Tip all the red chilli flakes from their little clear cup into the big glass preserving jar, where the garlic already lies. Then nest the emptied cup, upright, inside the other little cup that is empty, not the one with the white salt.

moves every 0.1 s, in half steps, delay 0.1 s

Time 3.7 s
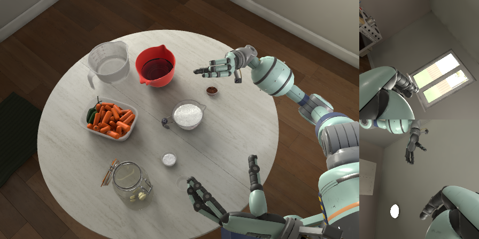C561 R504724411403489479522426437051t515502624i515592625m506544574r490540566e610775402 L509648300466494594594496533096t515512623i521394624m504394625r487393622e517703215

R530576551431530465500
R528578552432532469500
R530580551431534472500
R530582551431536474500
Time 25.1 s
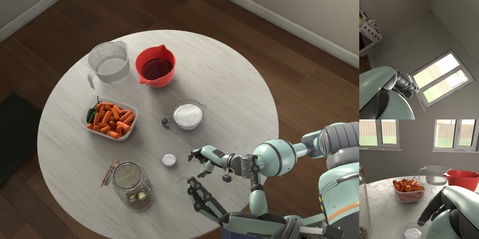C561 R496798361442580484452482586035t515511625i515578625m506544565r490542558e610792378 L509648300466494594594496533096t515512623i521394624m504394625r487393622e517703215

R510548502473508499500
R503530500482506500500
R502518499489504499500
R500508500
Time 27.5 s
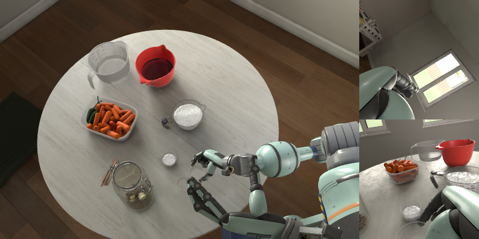C561 R497808361441576472458500591035t515511625i515578625m506544565r490542558e616793373 L509648300466494594594496533096t515512623i521394624m504394625r487393622e517703215

hold
hold
hold
hold
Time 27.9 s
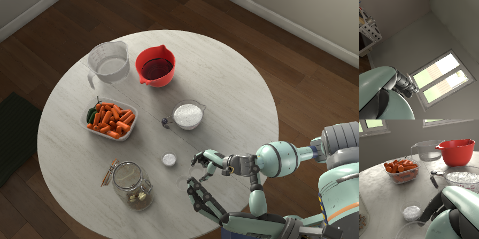C561 R497808361441576472458500591035t515511625i515578625m506544565r490542558e616793373 L509648300466494594594496533096t515512623i521394624m504394625r487393622e517703215

hold
hold
hold
hold
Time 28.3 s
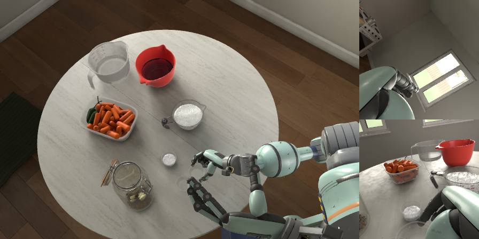C561 R497808361441576472458500591035t515511625i515578625m506544565r490542558e616793373 L509648300466494594594496533096t515512623i521394624m504394625r487393622e517703215

hold
hold
hold
hold
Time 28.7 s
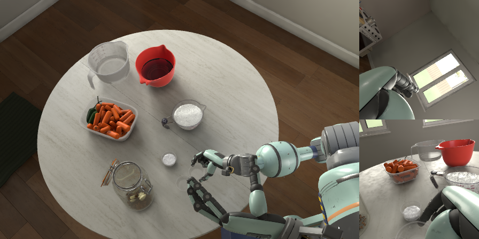C561 R497808361441576472458500591035t515511625i515578625m506544565r490542558e616793373 L509648300466494594594496533096t515512623i521394624m504394625r487393622e517703215

hold
hold
hold
hold
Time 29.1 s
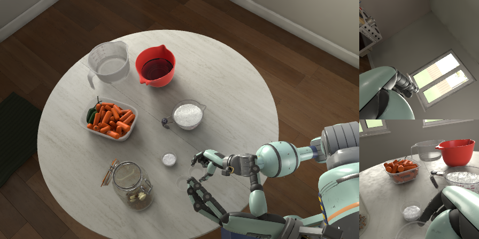C561 R497808361441576472458500591035t515511625i515578625m506544565r490542558e616793373 L509648300466494594594496533096t515512623i521394624m504394625r487393622e517703215

hold
R495502497
R482504491
R464510486
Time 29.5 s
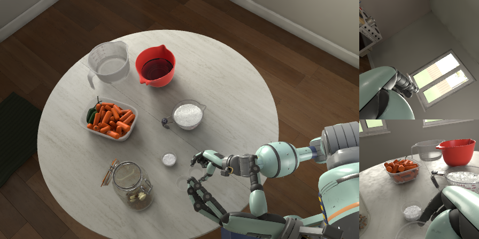C561 R496808360441576472458500591035t515511625i515578625m506544565r490542558e616793373 L509648300466494594594496533096t515512623i521394624m504394625r487393622e517703215

R453518482e431516480
R455528481e436514481
R467534486e450510482
R482534491
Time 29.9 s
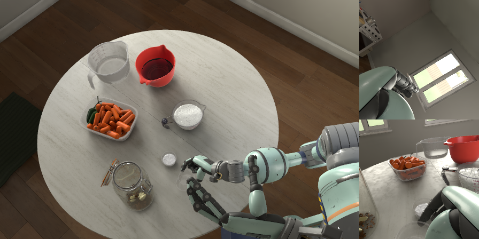C561 R486813356441576472457500590035t515511625i515578625m506544565r490542558e607795370 L509648300466494594594496534096t515512623i521394624m504394625r487393622e517703215

R495530497
R500524500
R503520500
R503514500
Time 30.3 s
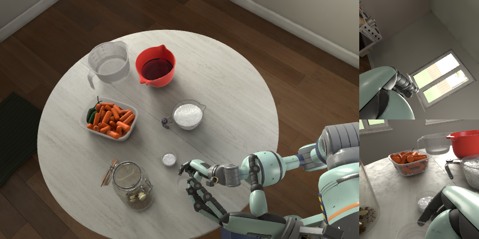C561 R484819356441576472457500590035t515511625i515578625m506544565r490542558e606796367 L509648300466494594594496533096t515512623i521394624m504394625r487393622e517703215

R503508500
hold
R503500500
hold
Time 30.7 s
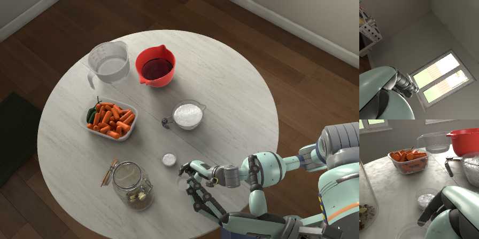C561 R484821356441576472457500590035t516511625i515578625m506544565r490542558e606796367 L509648300466494594594496533096t515512623i521394624m504394625r487393622e517703215

hold
hold
hold
hold
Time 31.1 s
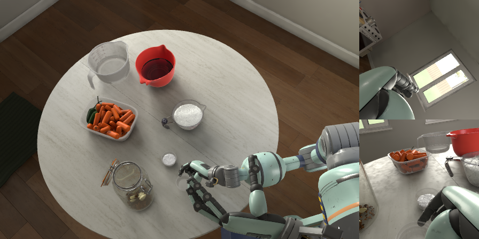C561 R484821356441576472457500590035t516511625i515578625m506544565r490542558e606796367 L509648300466494594594496533096t515512623i521394624m504394625r487393622e517703215

R503500500
hold
hold
hold
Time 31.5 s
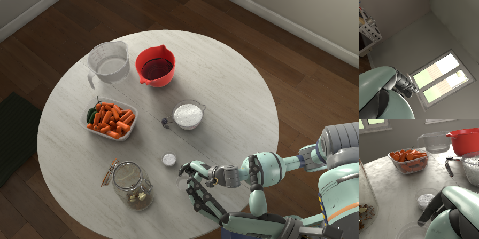C561 R484821356441576472457500590035t516511625i515578625m506544565r490542558e606796367 L509648300466494594594496533096t515512623i521394624m504394625r487393622e517703215

Rt499507499
hold
hold
hold
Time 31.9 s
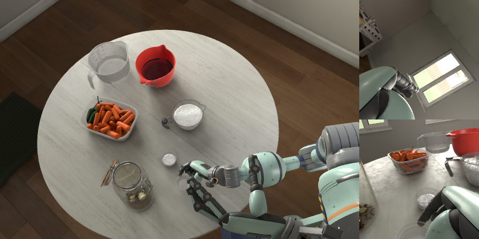C561 R484821356441576472457500590035t515511624i515578625m506544565r490542558e606796367 L509648300466494594594496533096t515512623i521394624m504394625r487393622e517703215

hold
hold
hold
hold
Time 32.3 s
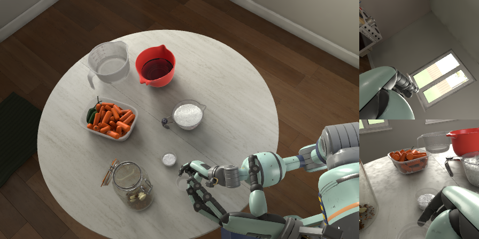C561 R484821356441576472457500590035t515511624i515578625m506544565r490542558e606796367 L509648300466494594594496533096t515512623i521394624m504394625r487393622e517703215

hold
hold
hold
hold
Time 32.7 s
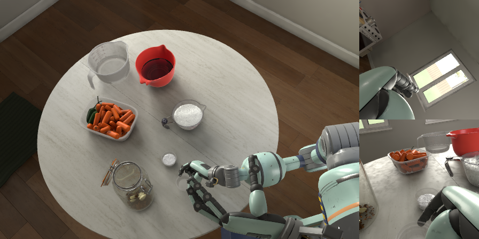C561 R484821356441576472457500590035t515511624i515578625m506544565r490542558e606796367 L509648300466494594594496533096t515512623i521394624m504394625r487393622e517703215

hold
Rt501507500
hold
hold
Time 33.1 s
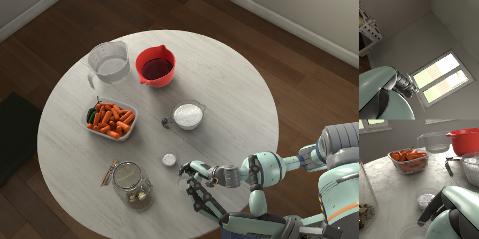C561 R484821356441576472457500590035t515511624i515578625m506544565r490542558e606796367 L509648300466494594594496533096t515512623i521394624m504394625r487393622e517703215

hold
hold
hold
hold
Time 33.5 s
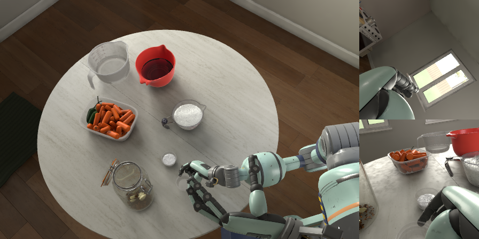C561 R484821356441576472457500590035t515511624i515578625m506544565r490542558e606796367 L509648300466494594594496533096t515512623i521394624m504394625r487393622e517703215

hold
hold
hold
hold
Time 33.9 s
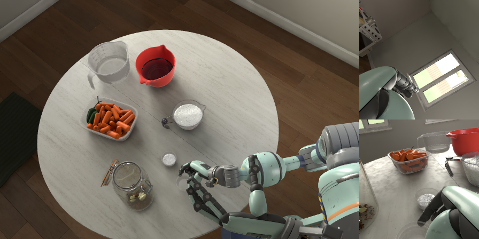C561 R484821356441576472457500590035t515511624i515578625m506544565r490542558e606796367 L509648300466494594594496533096t515512623i521394624m504394625r487393622e517703215

hold
hold
hold
hold
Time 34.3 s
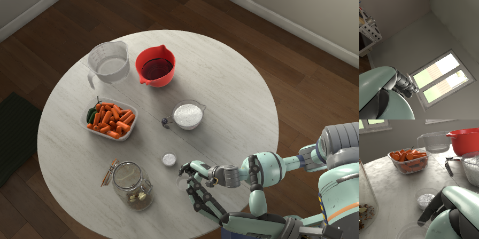C561 R484821356441576472457500590035t515511624i515578625m506544565r490542558e606796367 L509648300466494594594496533096t515512623i521394624m504394625r487393622e517703215

hold
hold
hold
hold
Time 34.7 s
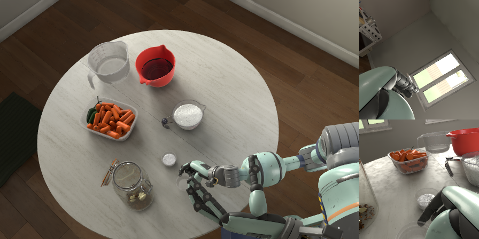C561 R484821356441576472457500590035t515511624i515578625m506544565r490542558e606796367 L509648300466494594594496533096t515512623i521394624m504394625r487393622e517703215

hold
hold
Rt500504500i500496500
Rt500501500i500499500
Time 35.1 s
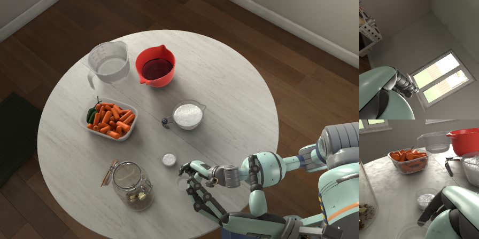C561 R484821356441576472457500590035t515511624i515578625m506544565r490542558e606796367 L509648300466494594594496533096t515512623i521394624m504394625r487393622e517703215

Rt500499500i500501500
hold
Rt500499500i500501500
Rt500499500i500501500
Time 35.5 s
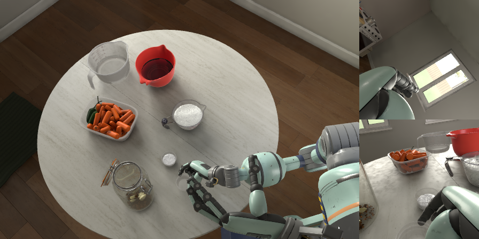C561 R484821356441576472457500590038t515509624i515579626m506544565r490542558e606796367 L509648300466494594594496533096t515512623i521394624m504394625r487393622e517703215

Rt500496500i500504500
Rt500493500i500509500m500500504r500499503
Rt500491500i500511500m500500506r500499505
Rt500495500m500500506r500499506
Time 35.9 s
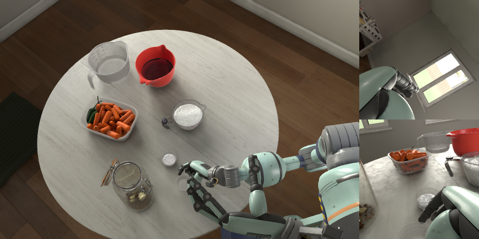C561 R484821356441576472457500590046t515504624i515586626m506544567r490541559e606796367 L509648300466494594594496533096t515512623i521394624m504394625r487393622e517703215

Rt500499500m500500505r500499505
hold
R503496500m500500502
R506488500m500500501r500500501
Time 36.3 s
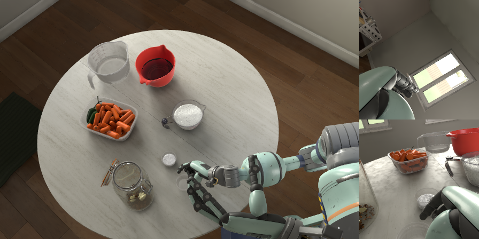C561 R484821356441576472457500590051t515501624i515591626m506544573r490540565e606796367 L509648300466494594594496533096t515512623i521394624m504394625r487393622e517703215

R508474504
R515458505
R523444509e486496517
R532432513e489492525
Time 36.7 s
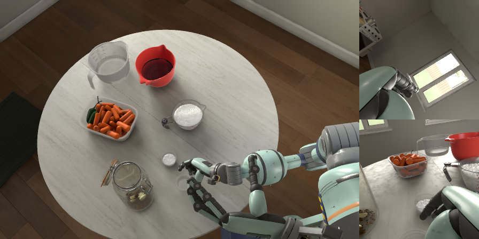C561 R487815357441576472457500591051t515501624i515591626m506544574r490540566e607796368 L509648300466494594594496533096t515512623i521394624m504394625r487393622e517703215

R537428516e492492525
R537436516e494494521
R532452513e492496515
R521468509
